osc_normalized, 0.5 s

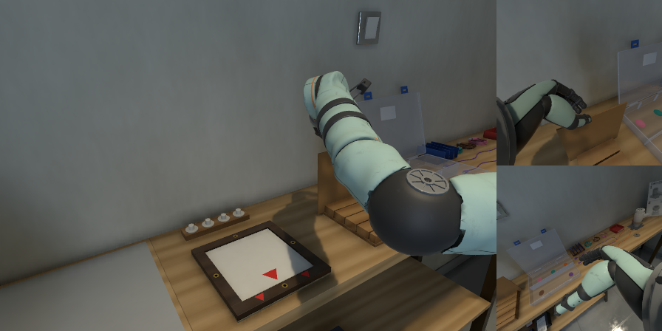R 375 -83 347, 23 78 -57, 88 -42 -22, 81, tips 13 -10 103, 18 89 104, 3 90 105. L 550 454 195, 23 -60 -77, -94 -35 -1, 12, tips 13 -27 105, 18 -52 105, 3 -52 105. Base. Camera -120 747 413, 92 -11 -37, -13 -99 -5

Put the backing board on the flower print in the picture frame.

[0.003, -0.001, -0.001, 0.000, 0.000, 0.000, -1.00, 0.000, 0.000, 0.000, 0.000, 0.000, 0.000, 0.000, 0.000, 0.000, 0.010, -0.035, -0.169, -0.015, 0.002, 0.014, 0.69, 0.000, 0.000, 0.000, 0.000, 0.000, 0.000, 0.000, 0.000, 0.000, 0.000, 0.000, 0.000]
